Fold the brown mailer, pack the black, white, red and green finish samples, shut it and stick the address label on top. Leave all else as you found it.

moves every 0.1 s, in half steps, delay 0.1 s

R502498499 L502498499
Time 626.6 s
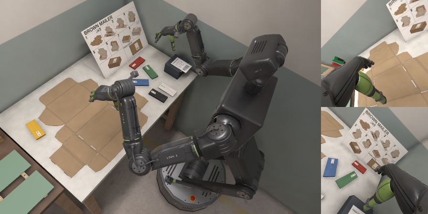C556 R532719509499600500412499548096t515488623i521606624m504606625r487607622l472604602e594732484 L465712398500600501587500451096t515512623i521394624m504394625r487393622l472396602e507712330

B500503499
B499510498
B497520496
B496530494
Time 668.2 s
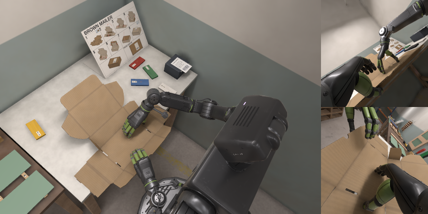C556 R499764392493600503433498426096t516491622i521604624m504605625r487605622l472602604e590728407 L507753351468568566531573439056t515491625i521421625m504420625r488420622l473418609e506728232

L457474537472486486500t500489499e461512567
L451484539475486487500t501487499
L448494540480484490500t501486499
Rm501500501 L447508538485484492500t501486499
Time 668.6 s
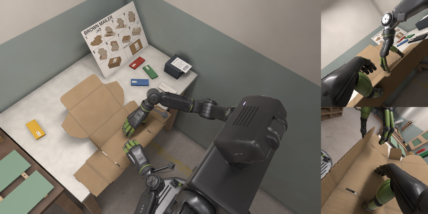C556 R499764392493600503433498426096t516491623i521604624m503605625r487605622l472602604e590728407 L498748358471583548545556430057t515492624i521421625m504420625r488420622l473418609e499731245

L450516535489484493500t500485499
Rm502500501 L467514523492488496500
L487504506497496499500t500487499
R508524498 L513496488506504504500
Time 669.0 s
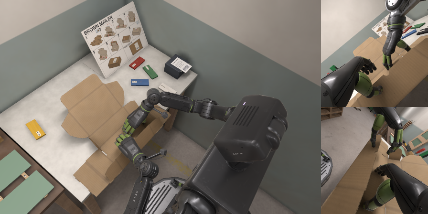C556 R499764392493600503433497426096t516491623i521604624m503605625r487605622l472602604e590728407 L490750364472588537554547430050t515485624i521421625m504420625r488420622l473418609e496733256

L533490473511512509500e505490456
L546492466514516510500t500496500
L547502464516516510500t500499500
L547514464521514512500t500502500
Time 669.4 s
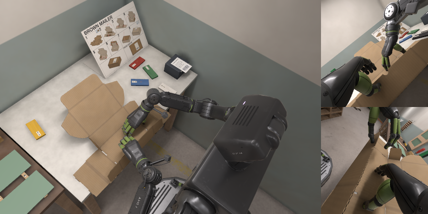C556 R499764392493600503433497426096t516491623i521604624m504605625r487605622l472602604e590728407 L495747361471585544548552430043t515478624i521421625m504420625r488420622l473418609e497732248

L542520468521512514500t500504500
Rm502499501 L527516479513510508500t500505501
L510508493505504503500t500506501
hold
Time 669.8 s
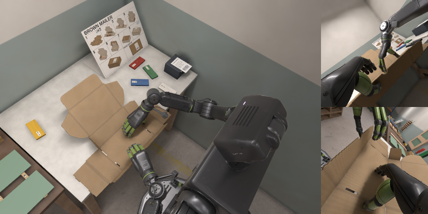C556 R499764392493600503432497426096t516491623i521604624m504605625r487605622l472602604e590728407 L504749354469575559535566434045t515481624i521421625m504420625r488420622l473418609e505730235

Lt500503500
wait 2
L498500501
L498502501
hold
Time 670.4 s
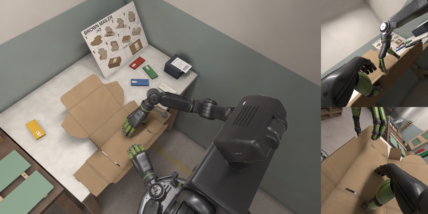C556 R499764392493600503432497426096t516491623i521604624m504605625r487605622l472602604e590728407 L504750353469574559535567435050t515485624i521421625m504420625r488420622l473418609e505730235

hold
Rt502503501
hold
Rm503499501
hold
hold
hold
Rt501504501
hold
hold
hold
hold
hold
hold
hold
hold
hold
hold
Rm502499501
hold
hold
hold
hold
hold
hold
Rt501504501
hold
hold
hold
hold
hold
hold
hold
Rt500504501
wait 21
Rt500504501
hold
hold
hold
hold
hold
hold
hold
hold
hold
hold
hold
hold
hold
hold
hold
hold
Rt499504501
hold
hold
hold
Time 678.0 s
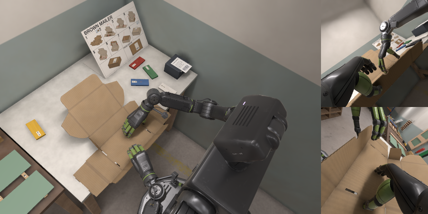C556 R499764392493600503432497427096t516491623i521604624m504604625r487605622l472602604e590728407 L504750353469574559535567435050t515485624i521421625m504420625r488420622l473418609e505730235

hold
hold
hold
hold
hold
hold
hold
hold
hold
hold
hold
hold
hold
Rm503499501
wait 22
Rt498504500
hold
hold
hold
hold
hold
Rt498504501
hold
hold
Rm503498501
hold
hold
hold
L497492457501492491500t500508500i500492500m500492500r500492500l501495501e499476465
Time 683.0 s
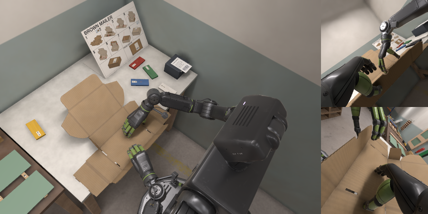C556 R499764392493600503432497427096t516491623i521604624m504605625r487605622l472602604e590728407 L504750353469574559535567435050t515485624i521421625m504420625r488420622l473418609e505730235

L495486413503482482500
L495486399503480478500
Rm503498502 L493492406505480477500l499497499
L491502419511482475500l499497499
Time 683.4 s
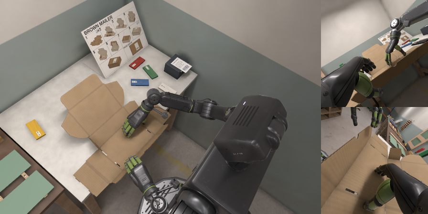C556 R499764391493600503432497427096t515491623i521604624m504605625r487605622l472602604e590728407 L503748336472577557551562441065t515493624i521413625m504413625r488412622l473413610e506721222

L491514432517484476500e499440450
L491520438519484475500e496446461
L490524442519484473500e497452470
Rm502497501 L488530449519484475500e500466479
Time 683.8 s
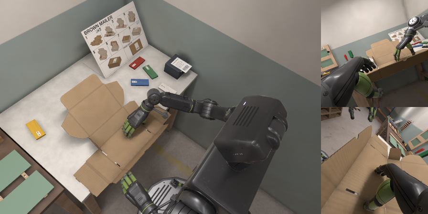C556 R499764391493600502432497427096t515491623i521604624m505605626r487605622l472602604e590729407 L502751320479574564569557456066t515493624i521413625m504413625r488412622l473413610e506708210

L484542463517484482500e505490490
L477564493511488494500
Rt500504501 L471576520506490506500
Rm501497500 L463542529499484504500
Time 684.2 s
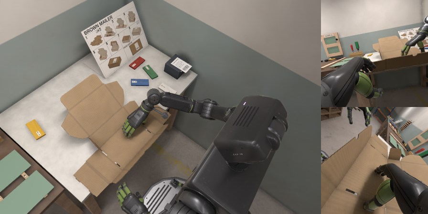C556 R499764391493600502432497427096t515491622i521604624m505605626r487605622l472602604e590728407 L498762315479569570578555469066t515493624i521413625m504413625r488412622l473413610e508706209

L459496528496476499500
L463478535496470501500
L471480541497470505500
L476482550497474509500
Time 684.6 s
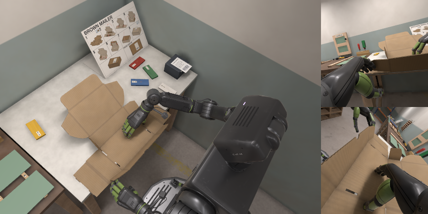C556 R499764391493600503432497426096t515490622i521604624m505604625r487605622l472602604e590728407 L489763322465569564581556484066t515493624i521413625m504413625r488412622l473413610e514718215

Rm501497502 L480482557493478511500
L490484560487488511500i500498500
L498486559480498509500e504540560
L506490553475506500500
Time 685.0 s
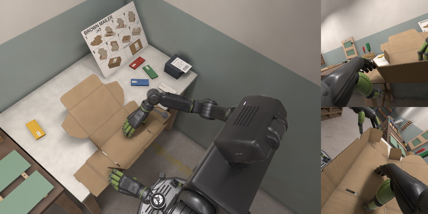C556 R499764391493600503432497426096t515490623i521604624m504605625r487605622l472602604e590728407 L486760333452570553578561490066t515493624i521414625m504413625r488412622l473413610e521731227

Rt501504501 L515492546472512492500i500498500
L525496538474518491500
L531500532476522491500
L537506524477524493500
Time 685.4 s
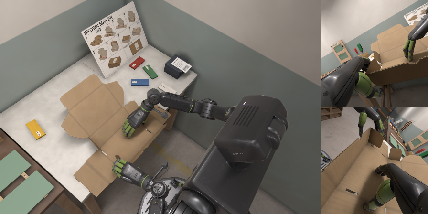C556 R499764391493600502432497426096t515490623i521604624m504605625r487605622l472602604e590728407 L490759342460581543579554470067t515493624i521411625m504413625r488412622l473413610e520736236

L538510515477526495500
L541516504479526494500
L539518496482524495500i501501501
Rm500497501 L524512497489516497500i501502501
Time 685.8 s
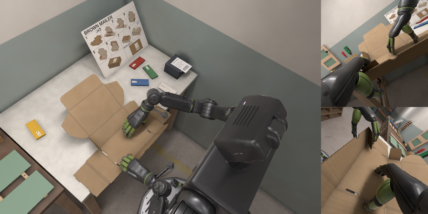C556 R499764391493600502433497426096t515490623i521604624m504605625r487605622l472602604e590728407 L498761344470588536574545450067t515493624i521411625m504413625r488412622l473413610e517736238

L504504501496504501500e487498500
L481496506502492506500i500503500e497504509
L459488509507482508500e505510515
Rm501497502 L450488501509480510500
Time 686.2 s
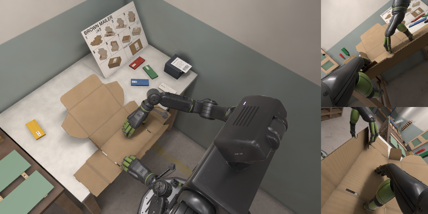C556 R499764391493600502433497426096t515490623i521604624m504604625r487605622l472602604e590728407 L499762344469589534572545447066t515494624i521413626m504413625r488412622l473412610e515735238

L451492491508482512500
Rt502504501 L453498477509486514500
L459502469509490514500i500500499
L466508460510494512500
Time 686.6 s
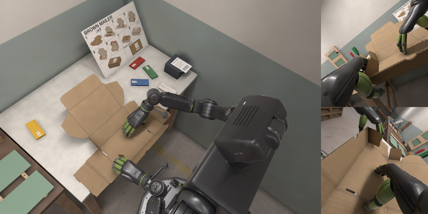C556 R499764391493600502433497426096t515491623i521604624m504604626r487605622l472602604e590728407 L488760340457583536573555460066t515493624i521414626m504413625r488412622l473412610e516735237

Rm500497501 L475512460509498508500i500499500
L486508475
L496502493501500502500
hold
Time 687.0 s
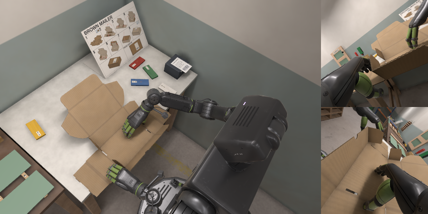C556 R499764391493600502433497426096t515490623i521604624m504604625r487605622l472602604e590728407 L483762334453579539571560464066t515493624i521413626m504413625r488412622l473412610e515731230

L499500503
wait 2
Rt502504501
L496500501500498500500
hold
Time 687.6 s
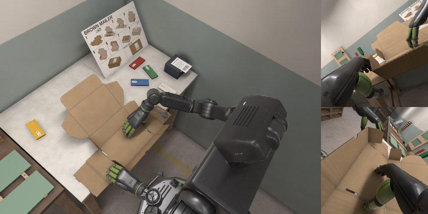C556 R499764391493600502433497426096t515490623i521604624m504604625r487605622l472602604e590728407 L483762334452579539571561464066t515493624i521413626m504413625r488412622l473412610e515731229

hold
Rt503504501
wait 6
Rt503504501
Rm501498500
hold
hold
Rm500498501
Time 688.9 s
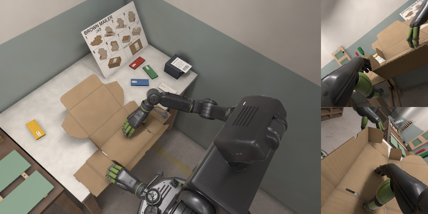C556 R499764391493600503433498426096t515490623i521604624m504605624r487605622l472602604e590728407 L483762333452579539571561464066t515493624i521413626m504413625r488412622l473412610e515731230

Rt503504501
hold
Rm500497502
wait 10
Rm500497502
hold
hold
hold
hold
hold
hold
hold
hold
Rm500498501
hold
hold
hold
hold
Rm500498500
hold
hold
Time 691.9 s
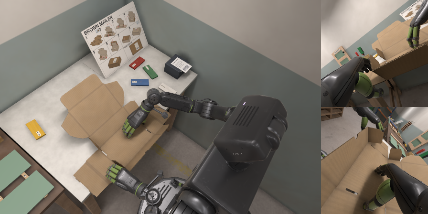C556 R499764391493600502433497426096t515490623i521604624m504604625r487605622l472602604e590728407 L483762334452579539571561464066t515493624i521413626m504413625r488412622l473412610e515731230

hold
hold
hold
Rm500497502
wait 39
L494470489t500495500i500506500m500507500r500507500l500504500e483484487
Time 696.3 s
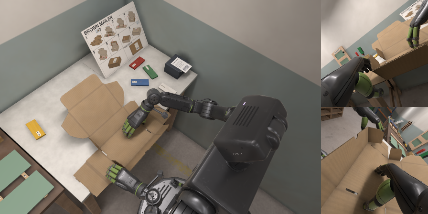C556 R499764391493600502433497426096t515490623i521604624m504604625r487605622l472602604e590728407 L483762334452579539571561464066t515493624i521413626m504413625r488412622l473412610e515731230

L490444480500502500500i500510500m500510500r500510500l500508500
L483450493494516502500t500495500i500504500m500505500r500505500
L480470509487528504500t500496500i500504500m500504500r500504500
L476476518483532505500t500496500
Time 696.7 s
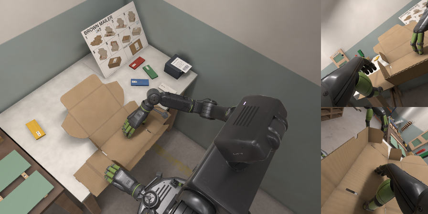C556 R499764391493600502433497426096t515490623i521604624m504605625r487605622l472602604e590728407 L480753331454579540567560457054t515488624i521420626m504420625r488420622l473421610e509726226

L477478520483534505500t500496500
L478478522485534505500t500494500i500504500m500502500
L477478520485534505500t501500500i500501500m500501500
L477478520485534505500t501500500
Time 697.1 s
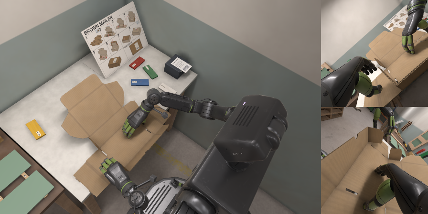C556 R499764391493600502433497426096t515490623i521604624m504604625r487605622l472602604e590728407 L476749336461583541551556434045t515483624i521424626m504423625r488422622l473420610e496716224

L479478519485534505500t500501500m500499500
L477478520485534505500
L477478520485534505500
L479478521485532505500
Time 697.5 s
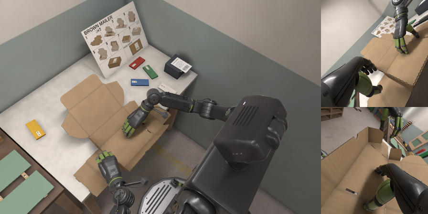C556 R499764391493600502433497426096t515490623i521604624m504604625r487605622l472602604e590728407 L471744340468586540529549418046t515484624i521423626m504423625r488422622l473420610e485705225

L479478521485532505500
L477478520483534505500
L477476520482534504500
L479476521484534503500
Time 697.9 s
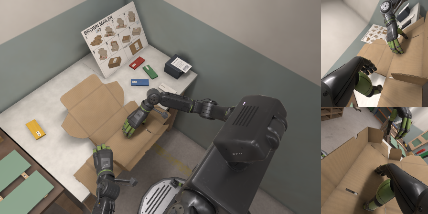C556 R499764391493600502433497426096t516490623i521604624m504604625r487605622l472602604e590728407 L467740344473589537504539408046t515484624i521423626m504422625r488422622l473420610e475694228

L479476521485534505500
Rt503504501 L479476521485534505500e462432539
L479478521485532505500e467436540
L481482521485532505500
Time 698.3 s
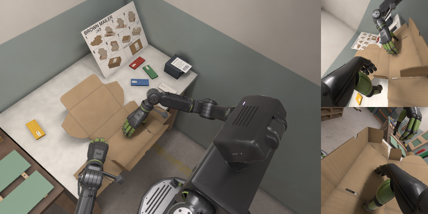C556 R499764391493600502433497426096t516490623i521604624m504604625r487605622l472602604e590728407 L462735348479592532479528406046t515484624i521423626m504422625r488422622l473420610e467680236

L490490520485534505500
L497500518485534505500
L503512516485534505500
L509520516485536505500
